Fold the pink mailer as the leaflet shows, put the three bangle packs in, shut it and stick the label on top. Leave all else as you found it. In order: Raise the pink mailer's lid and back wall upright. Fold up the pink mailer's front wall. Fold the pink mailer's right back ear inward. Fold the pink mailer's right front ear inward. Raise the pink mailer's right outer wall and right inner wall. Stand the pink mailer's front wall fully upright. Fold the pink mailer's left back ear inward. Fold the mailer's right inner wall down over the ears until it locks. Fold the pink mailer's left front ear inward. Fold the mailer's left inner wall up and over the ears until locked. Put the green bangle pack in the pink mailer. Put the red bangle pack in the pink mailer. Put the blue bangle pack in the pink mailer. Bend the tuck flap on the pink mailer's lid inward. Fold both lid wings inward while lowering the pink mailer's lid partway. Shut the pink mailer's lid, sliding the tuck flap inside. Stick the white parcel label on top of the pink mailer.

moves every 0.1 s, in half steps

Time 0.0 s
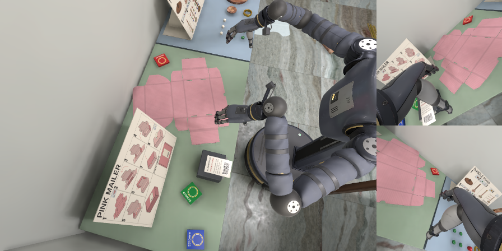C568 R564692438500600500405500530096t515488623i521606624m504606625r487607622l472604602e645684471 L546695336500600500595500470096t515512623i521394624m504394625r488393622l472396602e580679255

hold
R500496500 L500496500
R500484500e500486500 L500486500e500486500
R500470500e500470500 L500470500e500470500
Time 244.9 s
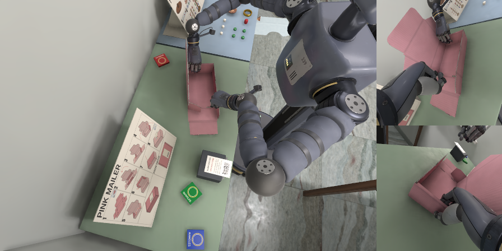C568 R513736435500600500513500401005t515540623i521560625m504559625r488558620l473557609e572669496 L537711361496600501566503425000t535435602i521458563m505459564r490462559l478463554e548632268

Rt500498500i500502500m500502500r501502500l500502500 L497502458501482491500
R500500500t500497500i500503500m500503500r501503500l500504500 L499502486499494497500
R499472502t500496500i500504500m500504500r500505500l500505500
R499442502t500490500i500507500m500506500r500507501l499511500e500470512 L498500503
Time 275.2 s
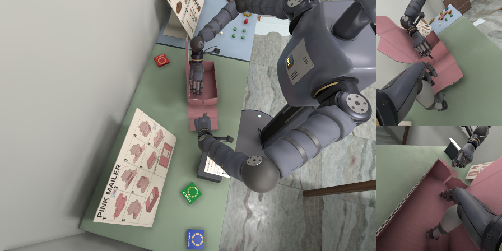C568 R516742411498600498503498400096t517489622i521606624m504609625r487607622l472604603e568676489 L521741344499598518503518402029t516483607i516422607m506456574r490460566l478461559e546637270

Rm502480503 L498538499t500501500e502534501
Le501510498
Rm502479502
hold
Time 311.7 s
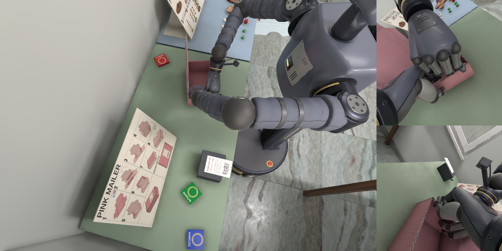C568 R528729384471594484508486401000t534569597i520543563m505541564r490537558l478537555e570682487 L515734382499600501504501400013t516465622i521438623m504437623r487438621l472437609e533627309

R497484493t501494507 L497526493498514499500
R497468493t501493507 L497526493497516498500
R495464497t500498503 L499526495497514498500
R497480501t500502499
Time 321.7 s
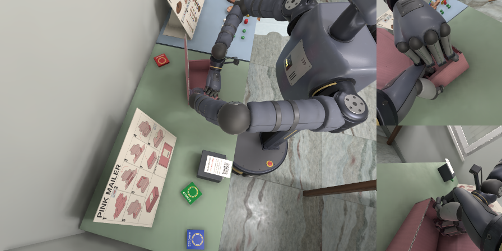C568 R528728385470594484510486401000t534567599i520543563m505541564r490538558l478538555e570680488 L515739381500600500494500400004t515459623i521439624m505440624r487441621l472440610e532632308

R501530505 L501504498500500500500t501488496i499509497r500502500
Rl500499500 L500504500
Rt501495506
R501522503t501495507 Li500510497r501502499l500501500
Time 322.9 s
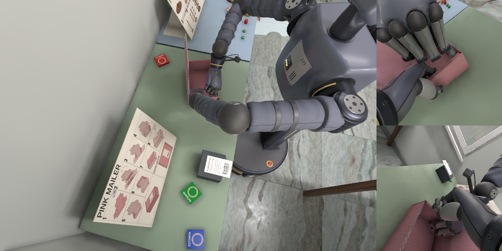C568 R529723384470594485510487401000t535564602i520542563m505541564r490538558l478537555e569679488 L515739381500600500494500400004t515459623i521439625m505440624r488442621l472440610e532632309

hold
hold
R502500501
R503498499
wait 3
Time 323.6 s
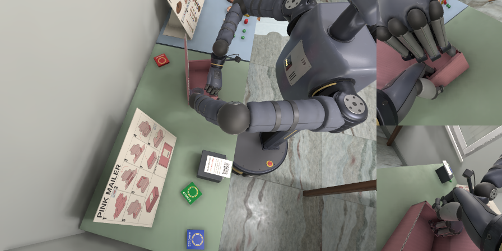C568 R529723384470594485510487401000t535564602i520542563m505541564r490538558l478537555e569679488 L515739381500600500494500400004t515459623i521439625m505440624r488442621l472440610e532632309

R502482515
R507464535 L500502496
R511464547 L500502484
R513472552 L501504471
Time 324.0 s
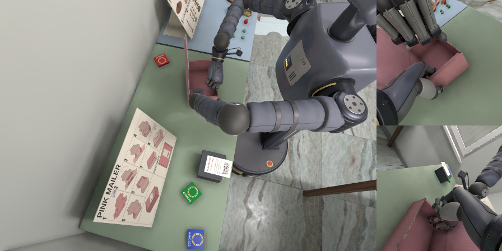C568 R530717391470594485510487401000t535564602i520542563m505541564r490538558l478537555e572673494 L515739380500600500494500400004t515459623i522439625m505440624r488442621l472440610e533632308

R512474554499504497500 L501504456
R512476554500510496500 L500502446e507506450
R509476555501520491500 L497502442e509506447
R508478556501528487500 L497504442e510502452
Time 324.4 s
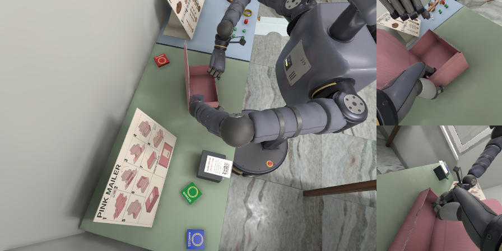C568 R533711403472595487501487401000t535564602i520542563m505541564r490538558l478537555e581662503 L515739370500600500494500400004t515459623i522439625m505440624r488442621l472440610e534633298

R504482559502532485500 L499504443m500507497r500503499l501501500e512500453
R501486559502532485500 L501502444e514504450
R495488558502532485500 L500502442e515502453
R493492559502534485500 L500504446t501491497i499508497m500505498r500502499
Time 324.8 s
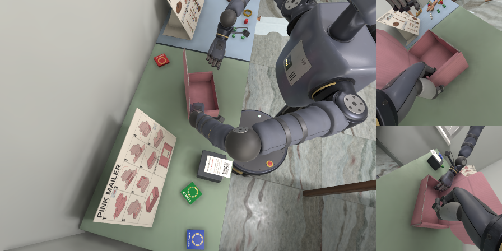C568 R533708417481598494476489404000t535564602i520542563m505541564r490538558l478537555e590651508 L515739358500600500494500400004t515459623i521439625m505441624r488443621l473441610e537633288

R492492560501534487500 L499504467t500497499i500503499m500502499r500501500
R493492561501532487500 Lt500501500i500499500m500499500r500499500l500499500
R492494563502532485500 L499502497t500502500i500498500m500498500r500497500l500497500
R490494562502534485500 L499496497t500503500i500497500m500496500r500496500l500496500
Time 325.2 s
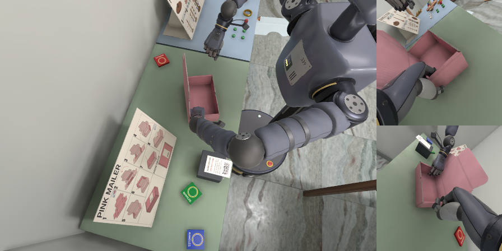C568 R532706429489599498454493411000t535564602i520542563m505541564r490538558l478537555e598642510 L515739354500600500494500400007t515460623i521437625m505439624r488442621l473441610e538633285

R492494560501534487500 L501464498t500504500i500496500m500496500r500495500l500495500
R494494557501530487500 L504428500t500512500i500493500m500492500r500491500l500489500
R499496537501518491500 L508412498t500511501i500495500m500495501l500492500
L511414493t500509501i500499500l500494500
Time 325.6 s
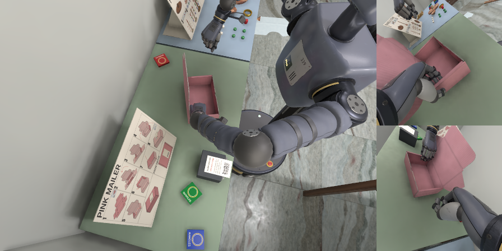C568 R530705442500600500434500425000t535564602i520542563m505541564r490538558l478537555e603635511 L516729354500600500494500400022t515469624i521431625m504433624r488434621l473432610e541621283

R500500500 L520422479r500498501
L530434467
L523462474t500501500
hold
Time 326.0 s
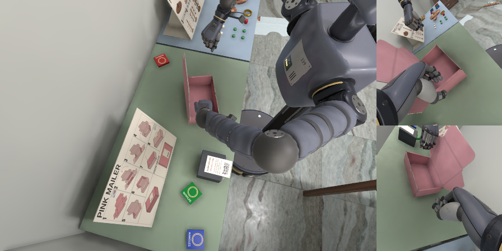C568 R531705442500600500434500425000t535564602i520542563m505541564r490538558l478537555e603635511 L521713349500600501495501400028t515475624i521431625m504431625r488430622l473428610e548609278

hold
hold
L499500502
hold
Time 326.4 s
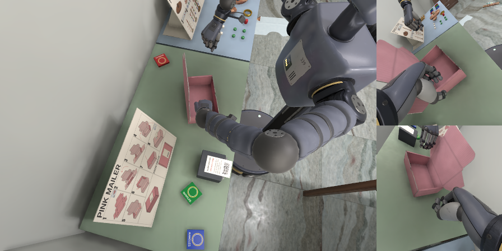C568 R530705442500600500434500425000t535564602i520542563m505541564r490538558l478537555e603635511 L521713349500600500494500400028t515475624i521431625m504431625r488430622l473428610e547609278

Rt499499501i500498504m500499501
Rt498488510i500493524m500497512r500498504l500500501
Rt494464522i501512552m500510541r500499529l502495511
Rt487440521i502550557m499542556r498521555l500506540
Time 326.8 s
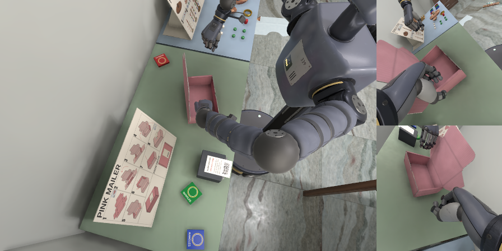C568 R530705442500600500434500425000t534549615i520535589m505538581r490534568l479535558e603635511 L521713349500600500494500400028t515475624i521431625m504431625r488430622l473428610e547609278

Rt487442509i503565537m499565544r497564555l495540552
Rt486459498i500551507m499554519r498564532l493572531
Rt491480496l495556507
Ri499508497m500510499r500517498
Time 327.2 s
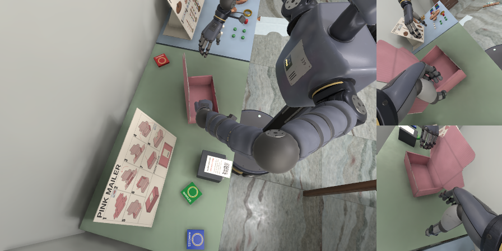C568 R530705442500600500434500425096t517490624i522603625m504603626r488598623l472596606e603635511 L521713349500600500494500400028t515475624i521431625m504431625r488430622l473428610e547609278

Rr500509498l500507497
Rl499504498
Rl499504498 L501500494504496500500t500509500i500491500m500491500r500492500l500492500
Ri500504499 L501500487513488501500t500518500i500483500m500483500r500484500l500483500
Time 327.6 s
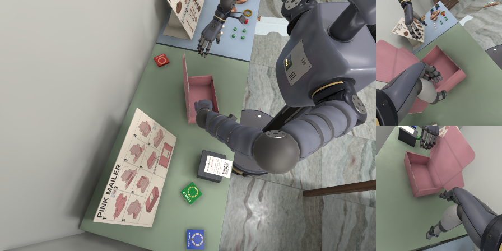C568 R530705442500600500434500425096t515488623i521602625m504606625r488607621l472602603e603635511 L521713348500600501496501400032t515477624i521429625m504429625r488428622l473426610e548610276

L501498482520480502500t500524500i500477500m500478500r500482501l500481498
L502498480522478502500t500523500i500479500m500478500r500478500l500483495
L504500481522480502500i500486500r500484499
L503500483522480502500m500492500l499493497
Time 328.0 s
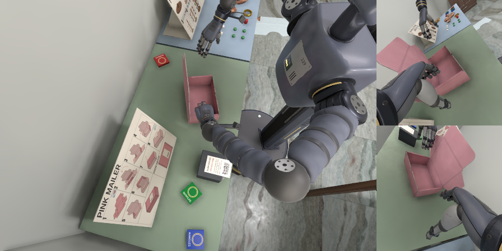C568 R530705442500600500434500425096t515488623i521606624m504606625r488607621l472605602e603635511 L521712345497598517510517402087t515504625i521402625m504402625r488403622l473406607e555619262

L501500482522478502500l499494497
L502500480522478502500
L504500479516476500500
L504500479507472500500
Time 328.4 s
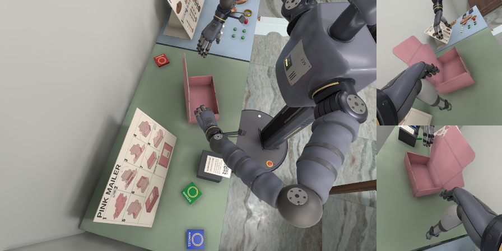C568 R530705442500600500434500425096t515488623i521606624m504606625r488607621l472605602e603635511 L522712341491595531527532409091t515506625i521400625m504400625r488400622l473403606e566630250

L504498479502470501500
L504498479499468502500
L504498479500468500500
L504500479500470500500
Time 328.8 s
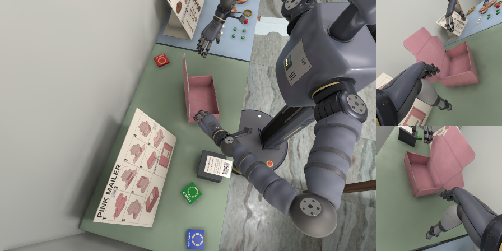C568 R530705442500600500434500425096t515488623i521606624m504606625r488607621l472605602e603635511 L522712337484595529545533417091t515506625i521400625m504400625r488400622l473403606e573630245

L504500479500470500500
L504498479500468500500
L504498479500468500500
L504498479500468500500e527522486
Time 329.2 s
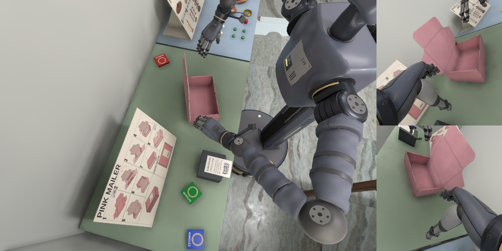C568 R530705442500600500434500425096t515488623i521606624m504606625r488607621l472605602e603635511 L523712332477594524566533432091t515506625i521400625m504400625r488400622l473403606e579632242

L496500467494474494500e521502489
L486500445484484483500e506460501
L478498435481492477500e500440507
L476498439483494478500e504458505
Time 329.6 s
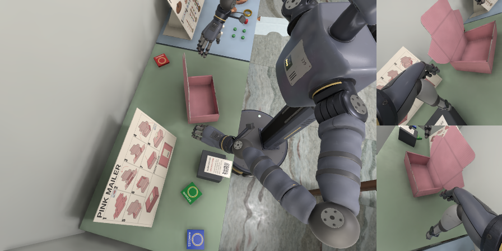C568 R530705442500600500434500425096t515488623i521606624m504606625r488607621l472605602e603635511 L521712320485598512577520440091t515506625i521400625m504400625r488400622l473403606e582627241

L480498444484494481500e505474503
L481500439483494478500e503482502
L479500434482494475500e501484503
L478500428487502483500e512502496
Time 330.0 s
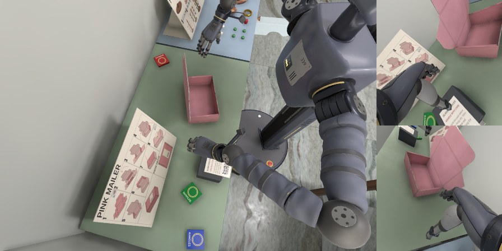C568 R531705442500600500434500425096t515488623i521606624m504606625r488607621l472605602e603635511 L517712306501600500582499443091t515506625i521400625m504400625r488400622l473403606e583622242

L477504423496512495500e536530480
L477506418502518501500e546550474
R501498498 L478506417503520502500e541558478
L477506418502520504500e530550485
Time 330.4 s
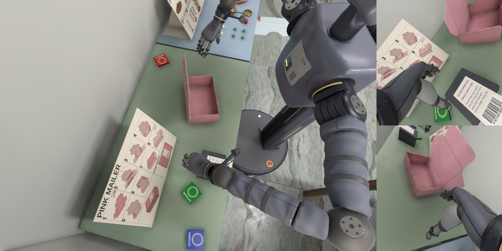C568 R531705442500600500434500425096t515488623i521606624m504606625r488607621l472605602e603635511 L512712289503600499575497434091t515506625i521400625m504400625r488400622l473403606e591632237

L477506418501520503500e510532495
L476506420501522503500
L476506420502520504500
L483504443501514503500
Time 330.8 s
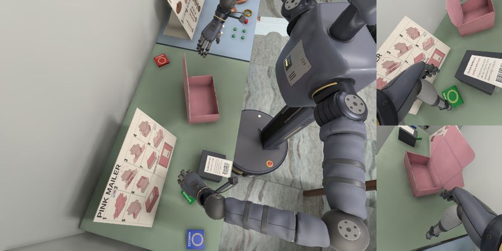C568 R530705442500600500434500425096t515488623i521606624m504606625r488607621l472605602e603635511 L507714270500600500564500423091t515506625i521400625m504400625r488400622l473403606e592637237

L493502477
hold
hold
L499498502
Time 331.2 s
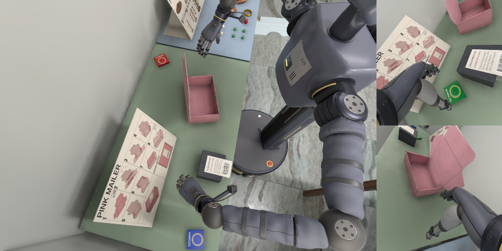C568 R530705442500600500434500425096t515488623i521606624m504606625r488607621l472605602e603635511 L506714268500600500562500422091t515506625i521400625m504400625r488400622l473403606e591637237

hold
L498522496
L494552494
L491568495
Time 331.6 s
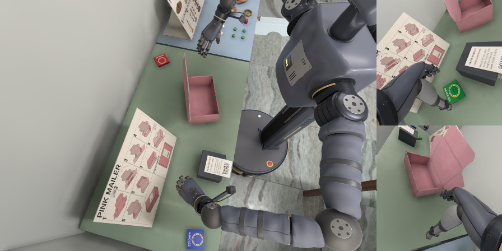C568 R530705442500600500434500425096t515488623i521606624m504606625r488607621l472605602e603635511 L505719267500600500562500422091t515506625i521400625m504400625r488400622l473403606e589639238

L491572495
L495572497
L498572499e476526513
L500562500e478522513
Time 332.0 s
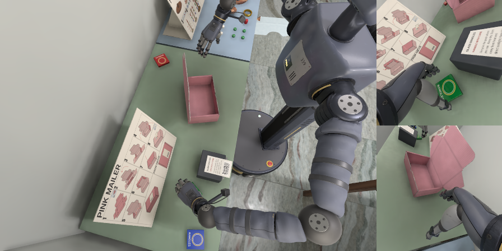C568 R530705442500600500434500425096t515488623i521606624m504606625r488607621l472605602e603635511 L504733266500600500562500422091t515506625i521400625m504400625r488400622l473403606e583645240

L500546500e488522509
L500528500e495520504
hold
hold
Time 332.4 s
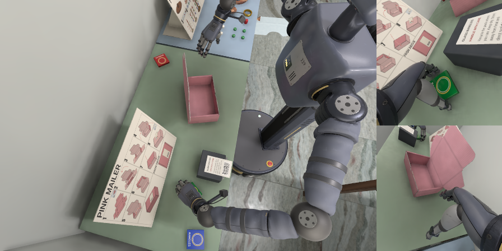C568 R530705442500600500434500425096t515488623i521606624m504606625r488607621l472605602e603635511 L504742266500600500562500422091t515506625i521400625m504400625r488400622l473403606e581649241

Lt500499500i500502500m499502500r500502500l499503501
Lt500490500i500510500m500510500r500510500l500510503
Lt500489500i500512500m500512500r500512500l500509503
Lt500490500i500511500m500512500r500512500
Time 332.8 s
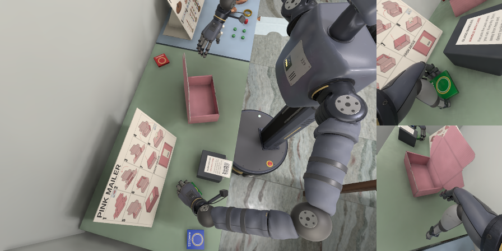C568 R530705442500600500434500425096t515488623i521606624m504606625r488607621l472605602e603635511 L504742266500600500562500422074t515498625i521410625m504408625r488409622l474415610e581649241

Lt500491500i500505500m500505500r500505500l499499499
Lt500502500i500499500m500501500r500505500
Lt500496500i500502500r500501500l499498498
Lt500492500i499505500m500502500
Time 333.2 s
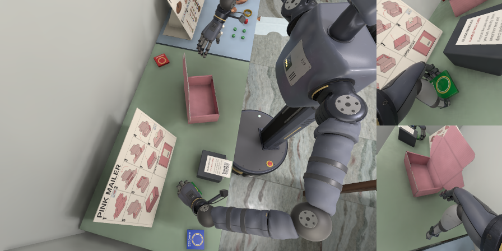C568 R530705442500600500434500425096t515488623i521606624m504606625r488607621l472605602e603635511 L504742266500600500562500422070t515497625i521412625m504412625r488414622l473416611e581649241

Lt500489500r500501500
Li500506500m500504500r500502500l499500500
Lt500490500
Li500507500l500501500
Li500506500
Rt500502500i500496501m500498500r500498500l500499501 Lt499490500r500502500
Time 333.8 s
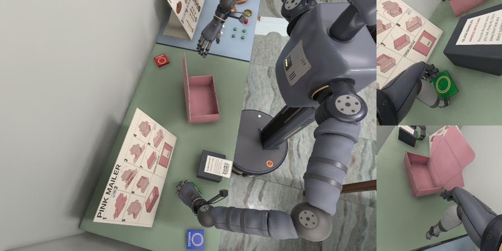C568 R530705442500600500434500425096t515488623i521606624m504606625r488607621l472605602e603635511 L504742266500600500562500422067t516495625i521413625m504413626r487414622l472416609e581649241

R471504506500506500500t500505501i500494501m500494500r500495500l500496502 L500466500
R430510516500512500500t500505501r500495500 L500420500
R408514521500514500500 L502394501500502500500
R404514524500514500500 L505390508500504500500e531456484
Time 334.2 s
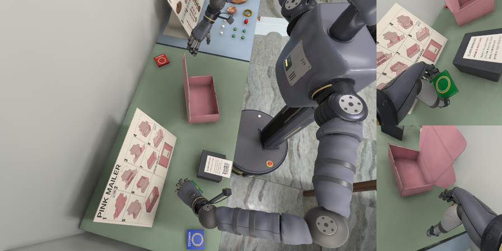C568 R515707445501600500428500431092t515493624i521600625m504601625r488601621l472601604e596644510 L504725266500600500561500421067t515495625i521413625m504413626r487414622l473416609e586643239

R405512522500514500500r500499500 L515406530501508498500
R406512520502514501500 L528430559501512498500
R405512522501514503500 L537458581500516500500
R404512524501516503500e440540471 L544482594500516500500
